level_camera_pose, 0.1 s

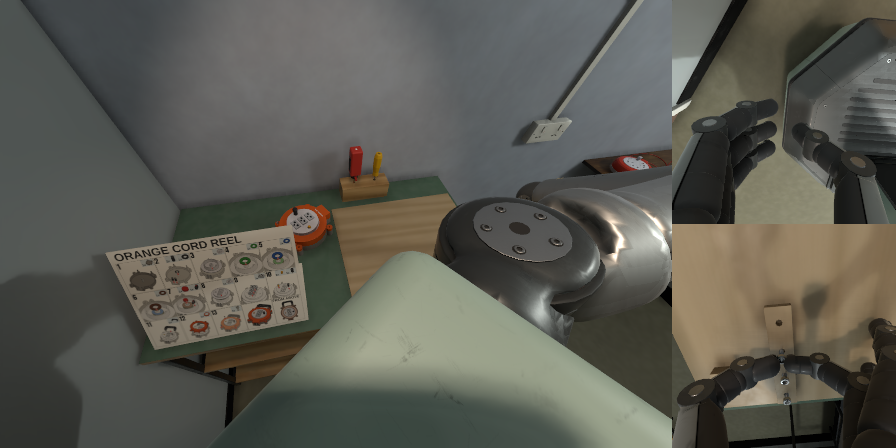R 451 711 400, -1 100 4, -18 -4 98, 2, tips 0 -13 129, 23 83 143, 0 8 131, -23 83 143. L -249 1103 -231, 0 100 1, 69 -1 72, 13, tips 0 17 145, 23 -15 147, 0 -15 147, -23 -15 147. Base. Head -46 52. Camera 1539, 0 79 62, 100 0 0
R613678350499600504482496598002t500500500i500500500m500500500r500500500 L438776192500600501569499572013t500500500i500500500m500500500r500500500 B500500500 E500500

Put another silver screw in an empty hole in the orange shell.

R613676350499600504482496598000t500505497i500495502m500493496r500500499 L438776192500600501569499572014i500499500m500499500r500499500
